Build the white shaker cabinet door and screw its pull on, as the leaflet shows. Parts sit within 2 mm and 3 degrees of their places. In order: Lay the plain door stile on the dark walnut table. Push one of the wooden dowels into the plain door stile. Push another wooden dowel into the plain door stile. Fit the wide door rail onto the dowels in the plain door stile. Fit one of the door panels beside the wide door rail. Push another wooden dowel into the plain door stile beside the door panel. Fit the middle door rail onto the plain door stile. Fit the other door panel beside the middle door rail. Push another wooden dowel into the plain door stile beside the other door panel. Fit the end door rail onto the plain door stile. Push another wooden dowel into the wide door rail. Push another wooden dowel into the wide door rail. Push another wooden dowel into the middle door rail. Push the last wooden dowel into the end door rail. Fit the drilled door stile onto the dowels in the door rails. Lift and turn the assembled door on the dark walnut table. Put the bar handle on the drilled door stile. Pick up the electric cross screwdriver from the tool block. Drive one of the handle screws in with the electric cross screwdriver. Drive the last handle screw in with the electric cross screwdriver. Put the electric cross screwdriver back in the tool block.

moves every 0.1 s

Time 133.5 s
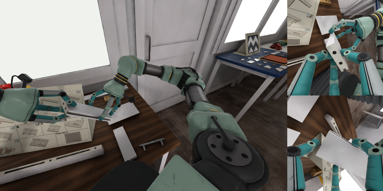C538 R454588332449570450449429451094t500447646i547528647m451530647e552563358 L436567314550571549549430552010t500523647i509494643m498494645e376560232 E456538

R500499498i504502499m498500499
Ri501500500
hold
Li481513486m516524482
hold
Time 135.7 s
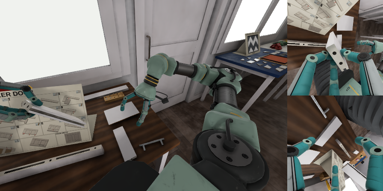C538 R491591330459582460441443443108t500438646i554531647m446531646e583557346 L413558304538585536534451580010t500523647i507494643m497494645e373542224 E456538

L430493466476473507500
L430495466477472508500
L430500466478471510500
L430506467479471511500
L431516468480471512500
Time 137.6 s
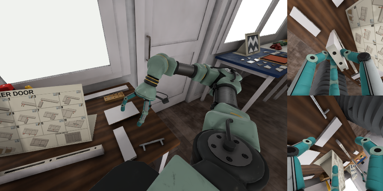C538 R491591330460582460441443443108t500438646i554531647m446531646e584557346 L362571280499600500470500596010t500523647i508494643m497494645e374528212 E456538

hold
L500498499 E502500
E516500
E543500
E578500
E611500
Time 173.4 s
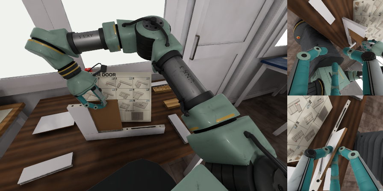C538 R458575329537593504508501400001t500485646i504501645m495502645e507516334 L397551268548582531482474595046t500531646i526485646m473484646e363544192 E467538

hold
hold
R501501500
R501503500500499499500
R501504500
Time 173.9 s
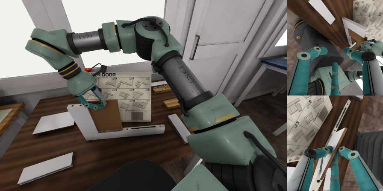C538 R458575329537593504509501400001t500485646i504501645m495502645e506516334 L397551268548582531482474595046t500531646i526485646m473484646e363544192 E467538

R501503499
R501501499500501500500
R501500498
R502500499
R502500499
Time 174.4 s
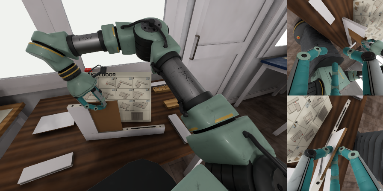C538 R458576329538593504508501400001t500485646i504501645m495502645e506517334 L397551268548582531482474595046t500531646i526485646m473484646e363544192 E467538

hold
R502500500
R502501500
R502502500
R502502499
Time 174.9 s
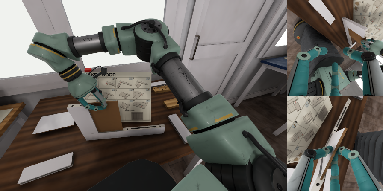C538 R458577329538593504508501400001t500485646i504501645m495502645e506517335 L397551268548582531482474595046t500531646i526485646m473484646e363544192 E467538

R502502499
hold
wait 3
Rt500512494i485492490m514493491
Rt500499500i499500500m501500500
Rt500499500i501501500m499501500
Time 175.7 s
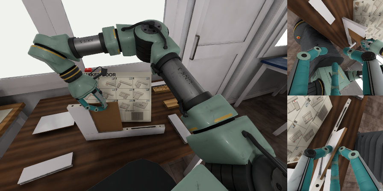C538 R458578329538593504508501400004t500483647i506502646m493502645e506518335 L397551268548582531482474595046t500531646i526485646m473484646e363544192 E467538

Rt500498500i502501500m498501500
Rt500497499i503501499m497501499
Rt500493500i510506500m491505500
Rt500490500i513508500m488507501
Rt500494500m490507501
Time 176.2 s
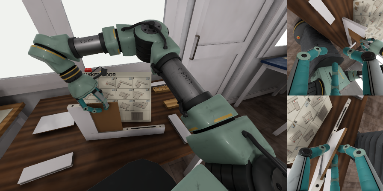C538 R458578329538593504508501400025t500474647i516508646m484508646e506518335 L397551268548582531482474595046t500531646i526485646m473484646e363544192 E467538

Rt500499500i507505501m494505501
Rt500503500
hold
Rt500501500
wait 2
R500496500
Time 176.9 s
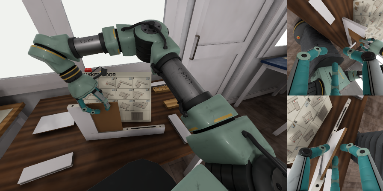C538 R458578329538593504508501400031t500476646i521512647m480511646e506518335 L397551268548582531482474595046t500531646i526485646m473484646e363544192 E467538

R498489499
R493477499
R488463498
R481448498
R475433497
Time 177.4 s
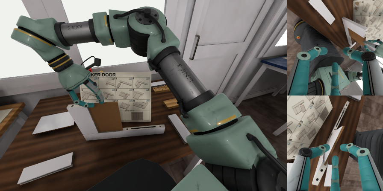C538 R453566329538593503508500400031t500476647i521512647m480511646e503511329 L397551267548582531482474595046t500531646i526485646m473484646e363544192 E467538

R481429500501502502500
R497434506502507504500
R522458514504512506500
R547491522505517507500e553499532
R565520527506519508500
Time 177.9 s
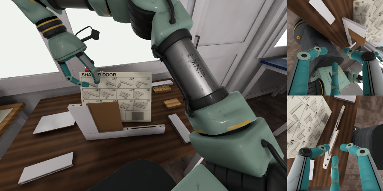C538 R457549333533594503495505400031t500476646i521512647m480512646e505499322 L397551268548582531482474595046t500531646i526485646m473484646e364544193 E467538

R574538529506520508500
R577543528506521508500
R577544526505521508500
R578544526505521508500
R578545527504521508500
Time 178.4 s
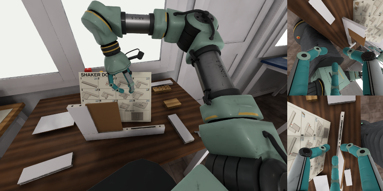C538 R486566344522597502467510406031t500476646i521512647m480512646e539513341 L396551267548582531482474595046t500531646i526485646m473484646e363544192 E467538

R579546527504522508500
R579546528503522508500
R579546527503522508500
R579545527503522507500
R578545527502522507500
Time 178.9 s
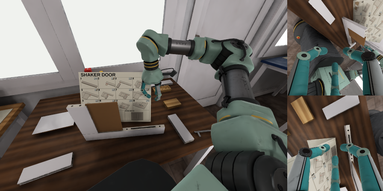C538 R516584356512599501440508421031t500476646i521512647m480512646e574531343 L396551267548582531482474595046t500531646i526485646m473484646e363544192 E467538

R578545527502522507500
R577545527501521507500
R577544527501521507500
R571540525501519506500
R559533520501516505500
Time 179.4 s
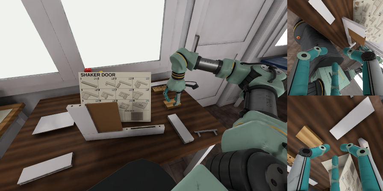C538 R544602367502600500419502441031t500476646i521512647m480512646e601547331 L396551268548582531482474595046t500531646i526485646m473484646e362544192 E467538

R543523514501512504500
R524513507
R511505503
hold
hold
hold
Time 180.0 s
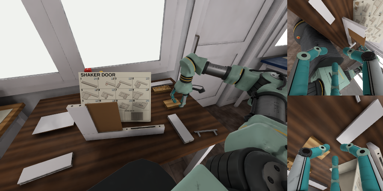C538 R553607370500600501415500448031t500476646i521512647m480512646e608552325 L396551268548582531482474595046t500531646i526485646m473484646e362544192 E467538

hold
hold
R499498499
R498498499
hold
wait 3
